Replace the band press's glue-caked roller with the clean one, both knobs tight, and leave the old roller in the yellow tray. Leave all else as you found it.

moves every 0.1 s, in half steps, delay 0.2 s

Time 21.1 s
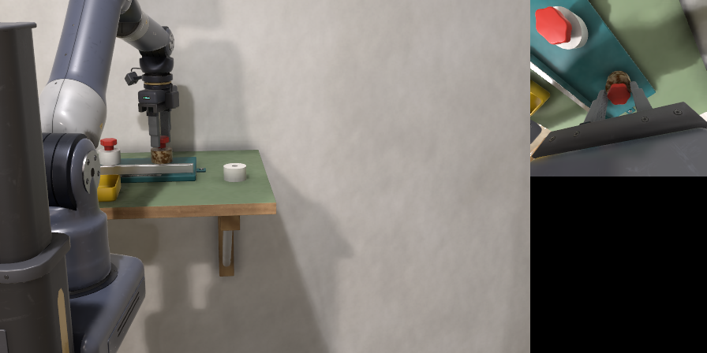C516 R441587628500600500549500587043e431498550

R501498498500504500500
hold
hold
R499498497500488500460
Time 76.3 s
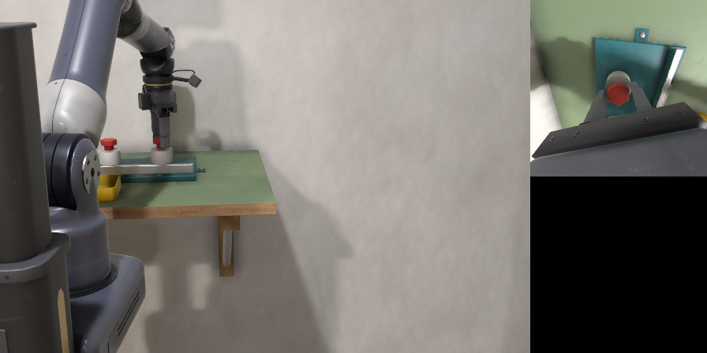C516 R441588628500600500546500411043e431498550

hold
R501498498500502500460
R501498498500512500460
R501498498500528500462
R501498498500564500500
R501498498500600500500
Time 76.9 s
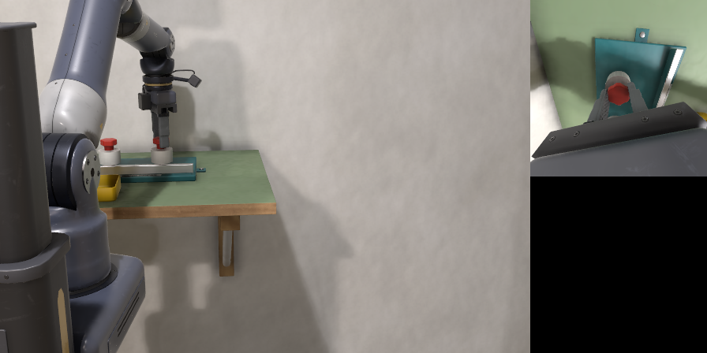C516 R441588628500600500537500407034e431498550

R501500498500616500500
R501500498500620500500
R501500498502618501500
R501500498502618501500
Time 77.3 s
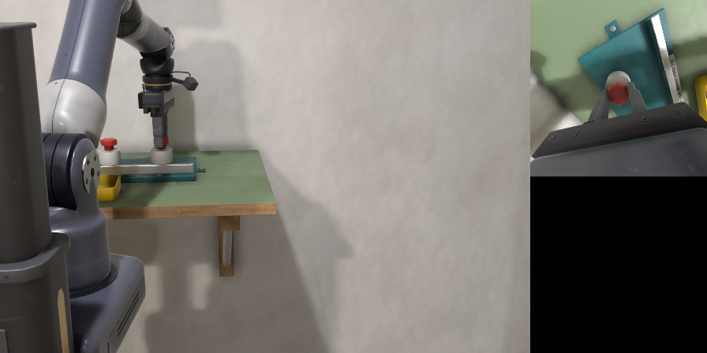C516 R441588628500600500468500405033e431498550

R501500498500618500500
R501500498500618500500
R501500498503618499500
R501500498501620498500
